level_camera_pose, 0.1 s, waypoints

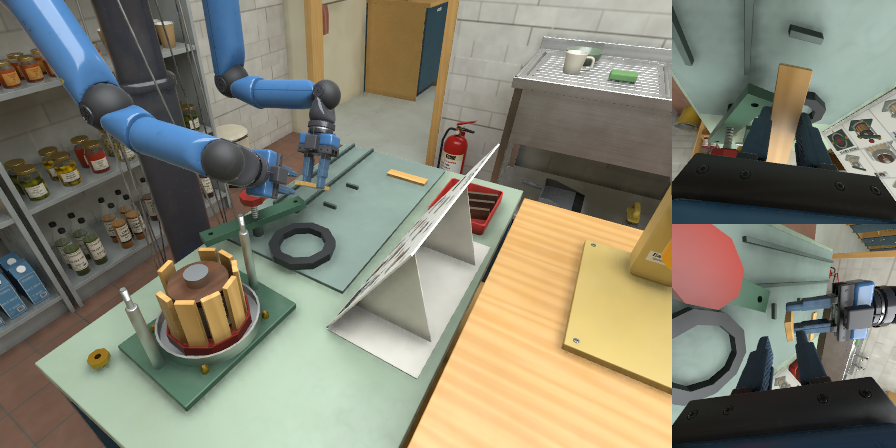R -112 461 778, 41 61 68, 14 -78 61, 30. L -61 512 862, -15 82 -56, 89 -13 -44, 31. Base. Camera 1420, -1 60 80, 100 1 0
R472615445541561568514422561030 L485628465485582444589487456031 B500500500

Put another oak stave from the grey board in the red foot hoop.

R474616447544556571515418556030 L485628465485582444589486456020
